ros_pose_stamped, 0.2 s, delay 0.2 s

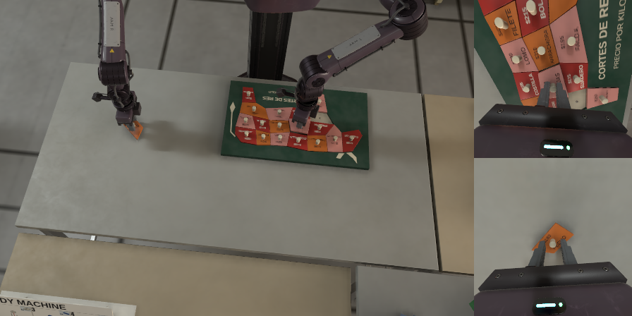R 397 -534 31, 0 0 -100, -100 10 0, 30. L 436 52 48, 0 0 -100, -89 45 0, 12. Base. Camera 1201 -224 1345, -44 3 -90, 6 100 1
right_pose: {position: {x: 0.3975, y: -0.5338, z: 0.0311}, orientation: {x: -0.671, y: 0.741, z: 0.001, w: 0.000}}
right_gripper: {position: 0.0302}
left_pose: {position: {x: 0.4359, y: 0.0519, z: 0.0483}, orientation: {x: -0.526, y: 0.850, z: 0.002, w: 0.000}}
left_gripper: {position: 0.0121}
base: {forward: 0.0000, left: 0.0000, turn_left: 0.000}

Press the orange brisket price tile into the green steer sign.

right_pose: {position: {x: 0.3983, y: -0.5335, z: 0.0225}, orientation: {x: -0.671, y: 0.741, z: 0.002, w: 0.000}}
right_gripper: {position: 0.0002}
left_pose: {position: {x: 0.4360, y: 0.0516, z: 0.0452}, orientation: {x: -0.526, y: 0.850, z: 0.001, w: 0.000}}
left_gripper: {position: 0.0004}
base: {forward: 0.0002, left: -0.0002, turn_left: 0.000}
